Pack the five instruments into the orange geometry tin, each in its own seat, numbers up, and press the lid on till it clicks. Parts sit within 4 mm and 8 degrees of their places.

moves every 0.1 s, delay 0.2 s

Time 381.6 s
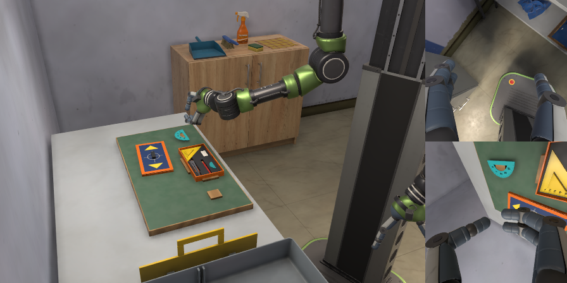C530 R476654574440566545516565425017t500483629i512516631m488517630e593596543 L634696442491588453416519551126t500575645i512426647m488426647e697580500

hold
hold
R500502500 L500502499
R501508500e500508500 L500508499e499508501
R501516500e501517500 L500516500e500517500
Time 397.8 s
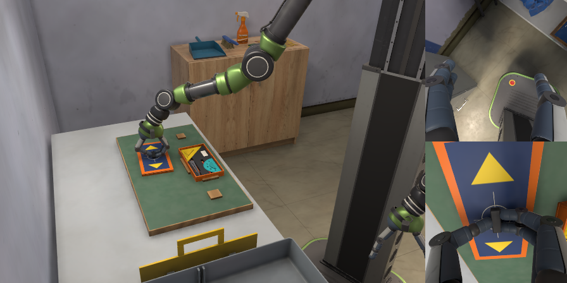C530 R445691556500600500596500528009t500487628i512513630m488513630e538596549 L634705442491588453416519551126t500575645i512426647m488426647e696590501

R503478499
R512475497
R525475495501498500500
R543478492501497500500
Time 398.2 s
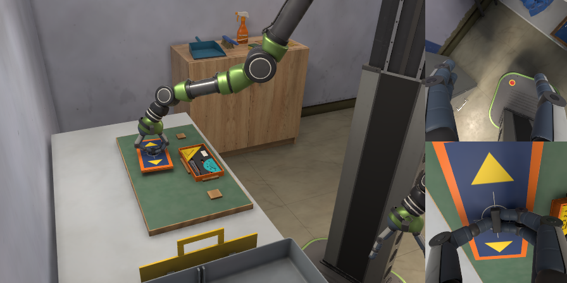C530 R445686556500600500596500528009t500487628i512513630m488513630e541598548 L634705442491588453416519551126t500575645i512426647m488426647e696590501

R557484489501496499500
R566491487500496499500
R567496487500496500500
R563501488500496500500
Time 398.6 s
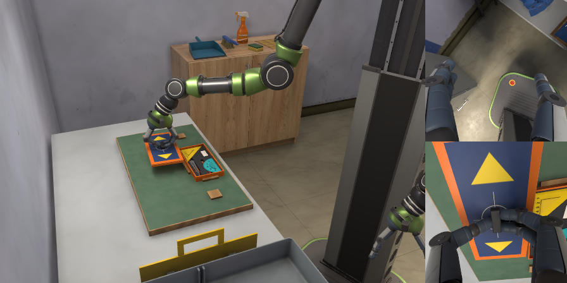C530 R457679553500600501595500531009t500487628i512513630m488513630e557603545 L634706442491588453416519551126t500575645i512426647m488426647e696590501

R556504490
R547507491500497499500
R537510493
R525512495500498499500
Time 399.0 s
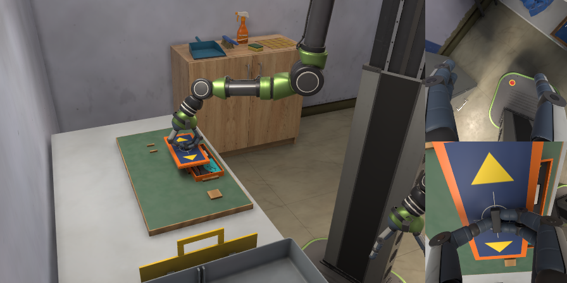C530 R479678549500600501594500535009t500487628i512513630m488513630e579606542 L634706442491588453416519551126t500575645i512426647m488426647e696590501

R515513497
R507509499
hold
hold
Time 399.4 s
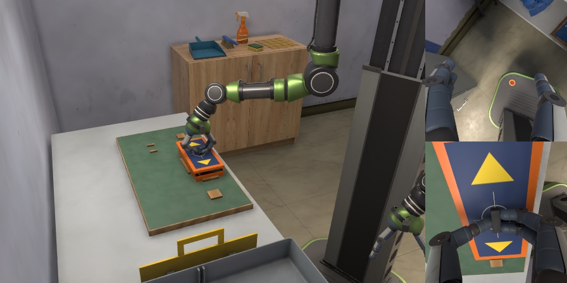C530 R489682547500600501593499537009t500487628i512513630m488513630e588606541 L634706442491588453416519551126t500575645i512426647m488426647e696590501

hold
hold
R500504499499500499500
R500508499
R500510500
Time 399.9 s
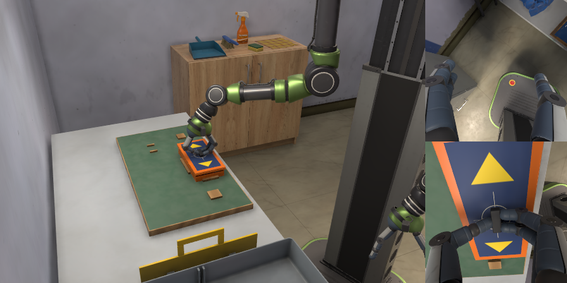C530 R490683547501600501593499537009t500487628i512513630m488513630e588606541 L634706442491588453416519551126t500575645i512426647m488426647e696590501

R500508500
hold
hold
hold
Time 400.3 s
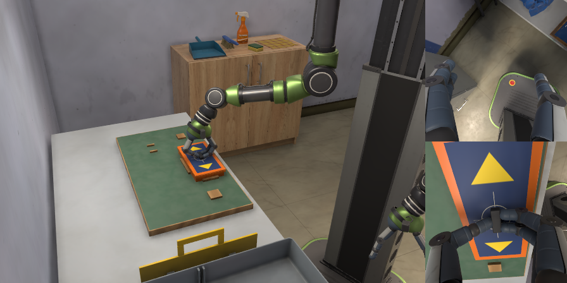C530 R490686547502600500593498537009t500487628i512513630m488513630e587606541 L634706442491588453416519551126t500575645i512426647m488426647e696590501

hold
R501502500
R501504500
R500506500
R500508500
